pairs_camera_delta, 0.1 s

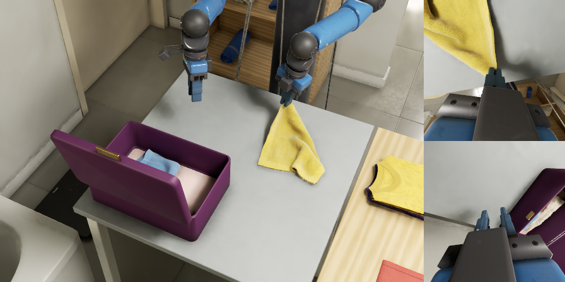R -50 -138 1580, -2 80 59, 27 58 -77, 28. L 229 -124 1659, -11 62 77, -71 -59 38, 4. Base. Camera 1225, 0 -67 -74

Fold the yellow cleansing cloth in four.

R: position x=+32 y=+24 z=-8 rotation rx=+1.5 ry=-5.6 rz=-5.8 | L: position x=+0 y=+0 z=+0 rotation rx=+0.8 ry=-1.0 rz=+0.9 grip=+1 | base forward=+0 left=+0 turn_left=+0.0
